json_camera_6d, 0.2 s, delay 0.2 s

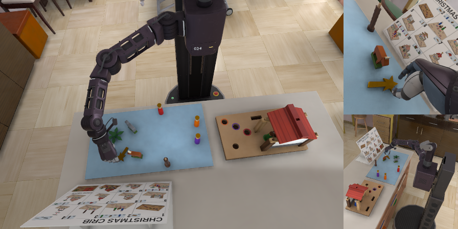R -247 188 846, 7 48 87, 42 78 -47, 14, tips 13 20 104, 13 57 105, 5 36 62, -8 34 55, -18 33 50. Base. Camera 1597, -7 -48 -87
{"arm": {"position": [-0.247, 0.188, 0.846], "rotation": [0.905, -0.400, 0.147, 0.420, 0.779, -0.465], "gripper": 0.014, "thumb": [0.013, 0.020, 0.104], "index": [0.013, 0.057, 0.105], "middle": [0.005, 0.036, 0.062], "ring": [-0.008, 0.034, 0.055], "little": [-0.018, 0.033, 0.050]}, "base": [0.000, 0.000, 0.000]}

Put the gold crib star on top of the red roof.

{"arm": {"position": [-0.246, 0.194, 0.856], "rotation": [0.908, -0.394, 0.142, 0.412, 0.782, -0.467], "gripper": 0.020, "thumb": [0.013, 0.017, 0.105], "index": [0.013, 0.062, 0.105], "middle": [0.005, 0.036, 0.063], "ring": [-0.008, 0.034, 0.055], "little": [-0.018, 0.033, 0.050]}, "base": [0.000, 0.000, 0.000]}
